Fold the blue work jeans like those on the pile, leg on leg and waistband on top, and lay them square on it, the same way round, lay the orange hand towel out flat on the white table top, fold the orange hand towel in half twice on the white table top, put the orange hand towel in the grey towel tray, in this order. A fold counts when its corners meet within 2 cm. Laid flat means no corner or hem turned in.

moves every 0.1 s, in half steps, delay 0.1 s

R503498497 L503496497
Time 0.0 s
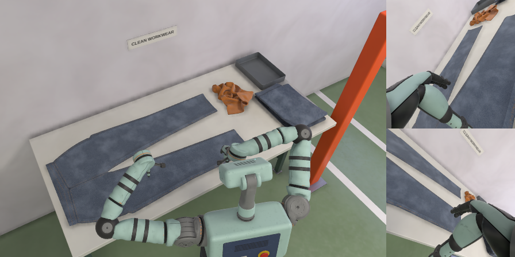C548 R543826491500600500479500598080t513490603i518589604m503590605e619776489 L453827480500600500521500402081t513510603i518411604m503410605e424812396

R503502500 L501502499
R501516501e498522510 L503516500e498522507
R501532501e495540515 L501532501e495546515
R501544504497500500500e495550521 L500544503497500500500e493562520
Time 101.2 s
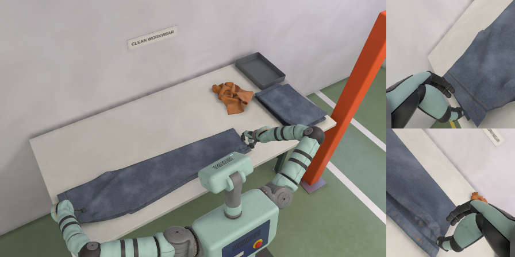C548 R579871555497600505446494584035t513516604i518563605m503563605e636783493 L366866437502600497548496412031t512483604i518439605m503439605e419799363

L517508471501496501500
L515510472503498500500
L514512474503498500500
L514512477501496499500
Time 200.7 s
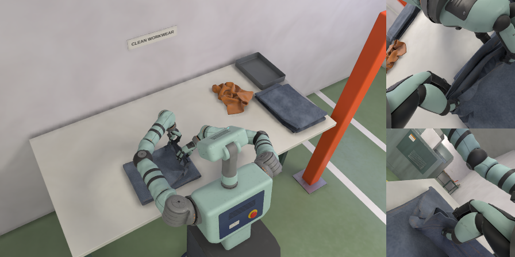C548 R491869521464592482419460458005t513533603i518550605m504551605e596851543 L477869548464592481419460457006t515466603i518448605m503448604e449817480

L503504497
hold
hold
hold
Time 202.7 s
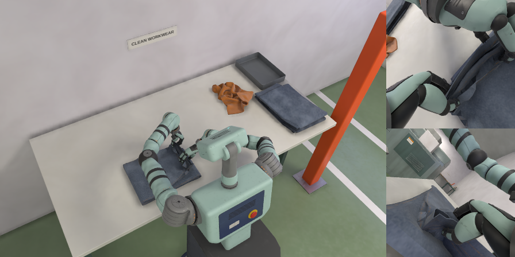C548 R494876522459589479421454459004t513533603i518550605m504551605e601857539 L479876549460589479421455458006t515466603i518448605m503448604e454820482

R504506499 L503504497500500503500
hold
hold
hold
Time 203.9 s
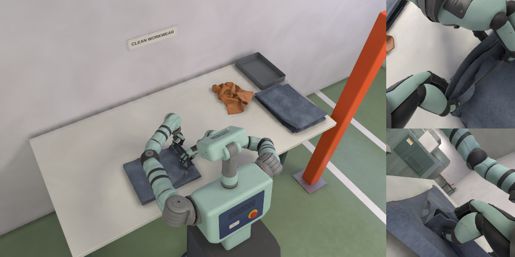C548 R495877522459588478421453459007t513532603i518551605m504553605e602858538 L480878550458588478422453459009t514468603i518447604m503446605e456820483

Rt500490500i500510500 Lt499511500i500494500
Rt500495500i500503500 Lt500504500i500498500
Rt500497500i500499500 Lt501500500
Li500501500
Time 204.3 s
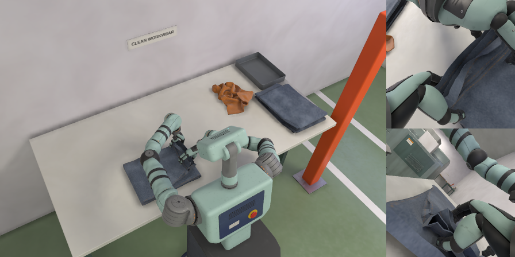C548 R495877522459588478422453459038t512515604i518566605m504565605e602858538 L480878550458588478422453459039t512487604i518435605m503436605e456820483

Rt500497501 Lt500499500
Ri500499500
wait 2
R504498502 L504496499500500497500
R511496503503500497500t501498500 L510494502502500496500
R515494505503500494500 L517494506503500494500
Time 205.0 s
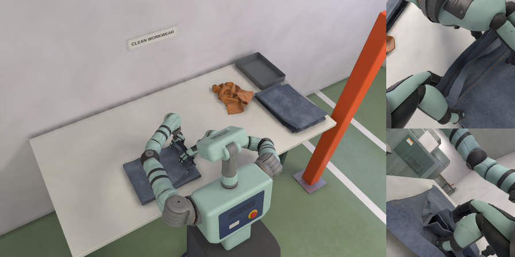C548 R496877523459589479421454459037t513514605i518564605m504565605e603858538 L480877550459589478422454459038t513486604i518436605m503436605e456820483

R521494508505500493500 L521492508505500493500
R526494511506500492500 L525494510506500492500
R531494513505500490500t500499500 L531494513505500490500
R532494514503500489500t499501500 L535494514505500490500
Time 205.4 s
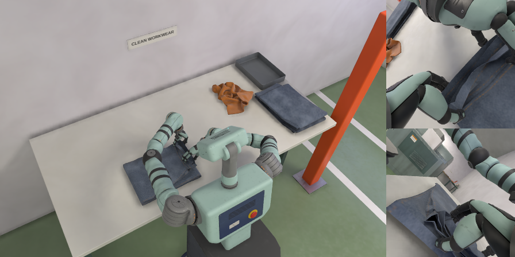C548 R501877526464592482419460458039t513513605i518564605m504565605e606855540 L486877553464592481419460457038t513486604i518436605m503436605e458821484

R533494516506498489500t499502500 L535494514506500489500
R532496514506498489500 L532496514506500489500
R531496513505500490500 L529496511506500489500
R525494510505500490500 L524494508508500490500
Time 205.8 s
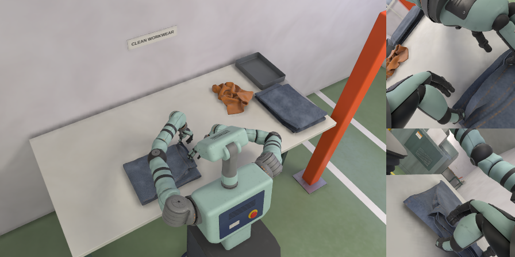C548 R509877530472595485416468456038t513514605i518564605m504565605e611849541 L494877557472595485416468456038t513486604i518436605m503436605e464822486

R521492508505500490500 L518492505506500492500
R517486506505500493500 L515486502505500490500e506496503
R515482505503500494500 L513482502505500490500e501492501
R515476502502500496500 L511476501506500492500
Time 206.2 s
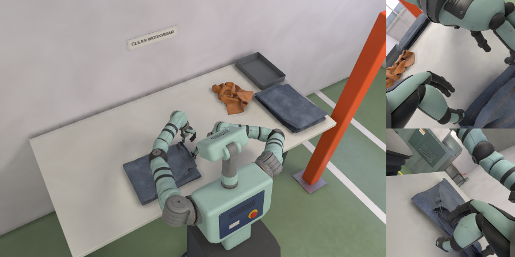C548 R514875532477597489414474455037t512514605i518564605m504565605e614844542 L498875559479597489414476455038t513486604i518436605m503436605e465823486

R515470502502500496500 L511470501505500493500
R513464502502500496500 L510464499503500492500
R511460503502500496500 L509460498505500490500
R510456499503500494500 L507454496506500492500
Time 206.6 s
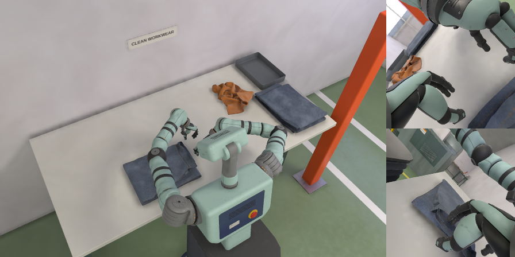C548 R517868533480597490414478455037t512514605i518564605m504565605e617839544 L501869560485598492413483454038t513486604i518436605m503436605e463820486

R509454498503500494500 L507452496505500493500
R506456497502500496500 L504454496503500492500
R503460497 L503460494502500493500
R503468497500500497500 L500468494502500496500
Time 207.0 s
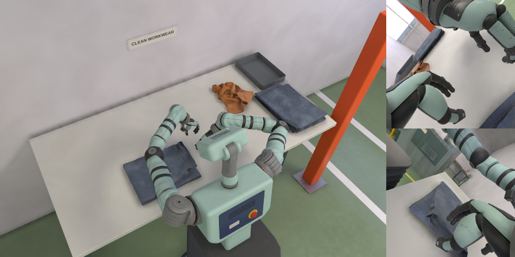C548 R519859534483598492413481455037t512514605i518564605m504565605e617832545 L503859560491599495412489454038t513486604i518436605m503436605e461817485

R502476496 L499476496503500497500
R499486496 L499486496
hold
hold
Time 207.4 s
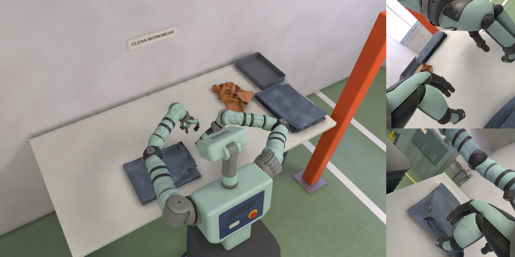C548 R519855534484598492413482455037t512514605i518564605m504565605e617828546 L502855560492600496412491453038t513486604i518436605m503436605e459815485

hold
hold
hold
R497496497
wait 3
R495498494 L492498491
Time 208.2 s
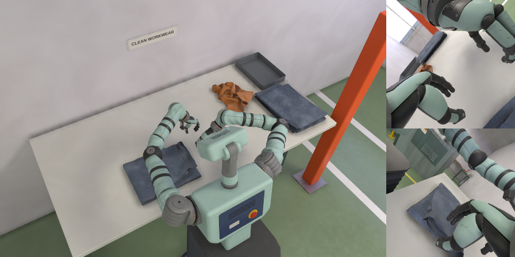C548 R519855534484598492413482455037t512514605i518564605m504565605e617828546 L502855560492600496412491453038t513486604i518436605m503436605e459815485

R488498492 L484500485501500499500
R479498489 L476500479500500497500
R475500487 L467504473500500497500
R472502485501500501500 L460506468502500496500
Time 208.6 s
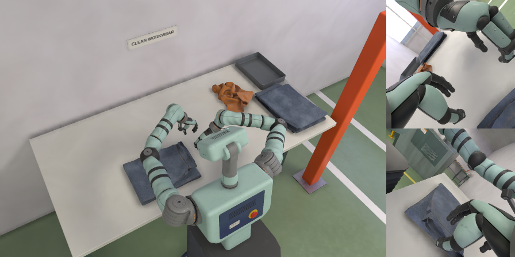C548 R517855532484598491413482455037t512514605i518564605m504565605e614829547 L500856558493600496412492453038t512486604i518436605m503436605e455816483

R470504484500500503500 L456508464502500496500
R468506483 L455508462502500496500e453510467
R468506483 L455510462
R470508484500500503500 L456512464500500497500
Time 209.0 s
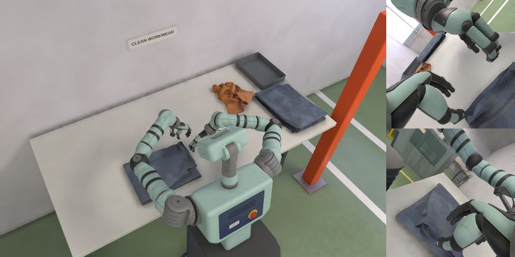C548 R510857530484598491413481455037t512514605i518564605m504565605e608831549 L490858551496600498412495453038t512486604i518436605m503436605e443819475

R471510483 L456512464502502496500
R472510485 L456512464502502496500
R474510483 L456514464500500497500
R474510483500500503500 L458516463500500497500
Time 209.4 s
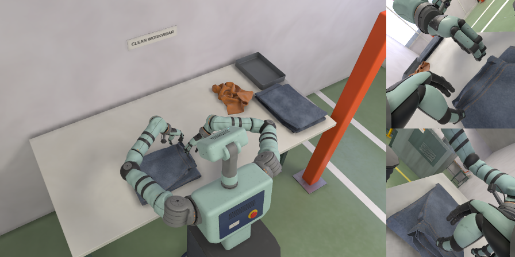C548 R503860526483598491413480455037t512514605i518564605m504565605e601834549 L480861543498600500411498454038t512486604i518436605m503436605e434823466

R475510482 L458514463500500497500
R475512482 L457514461
R474514483500500503500 L454516458
R475518482 L454518458
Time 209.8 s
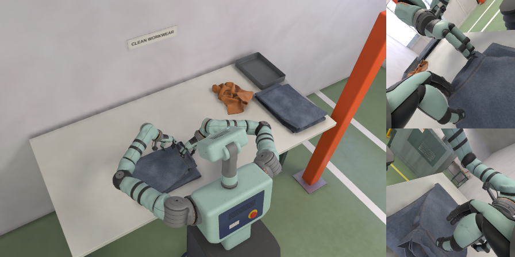C548 R497863523482598490413479454037t512514605i518564605m504565605e595837549 L471865535500600500412500453038t512486604i518436605m503436605e427826457

R475520482499500501500 L454518458
R478520485 L458520460
R482524486500500503500 L462522464
R488526490 L469524472
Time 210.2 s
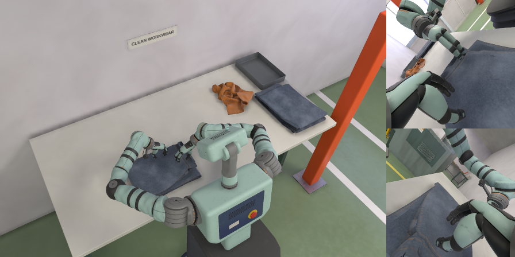C548 R491868520481598489414478455037t512514605i518564605m504565605e590842548 L460870526500600500411500454038t512486604i518436605m503436605e422829446

R493528493500502503500 L478528479
R499532496 L487528485
R504532502 L493528493
R508528503 L497524497
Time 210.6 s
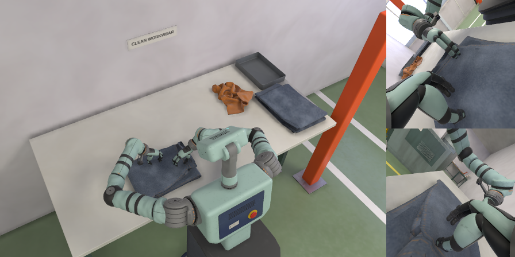C548 R489875518479597489414476455037t512514605i518564605m504565605e589847546 L455877521500600500411500454038t512486604i518436605m503436605e420832441

R507520502 L500518497
R506510500e502516493 L500508497
Rt500498500
Rt500496500
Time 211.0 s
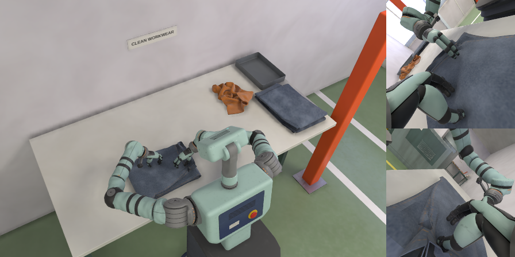C548 R490880519479597489414476455034t513517604i518564605m504565605e591850544 L454881521500600500411500454037t512485604i518436605m503436605e421835441

Lm501500500
Rt501495500 Lt501500501
Rt501494501
hold
R501500501t500494501 L501500499500498500500i500501500
R501502507t500493501 L501500499500494500500t500501500
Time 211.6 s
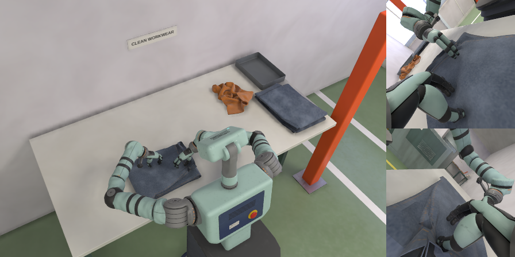C548 R490880519479597489414476455035t513517604i518564605m504565605e591851544 L454881521500600500411500454037t513485605i518435605m504436605e421835441

R502502511499502501500 L503500497500490500500m500501500
R503500516499504501500 L503502497500488500500i500501500
R503500521500504500500t498491500 L504502496500486500500t501501500m499501500e495494491
R503502527500504500500t497490500 L504500496500482500500t502501500
